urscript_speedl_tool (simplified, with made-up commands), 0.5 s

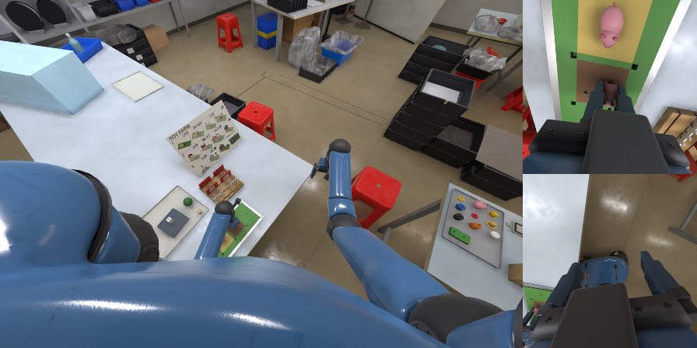R 309 753 452, 0 100 0, 97 0 -23, 94. L -154 916 259, 0 100 0, -78 0 62, 22. Base. Camera 951, 0 85 53, 100 0 0

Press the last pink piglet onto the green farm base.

right: speedl(in_tool([0.000, 0.000, 0.000, 0.00, 0.00, 0.00]), a=5)
right: rq_move(0)
left: speedl(in_tool([-0.005, 0.004, -0.012, 0.00, 0.00, 0.00]), a=5)
left: rq_move(166)
set_base([0.000, 0.000, 0.000])
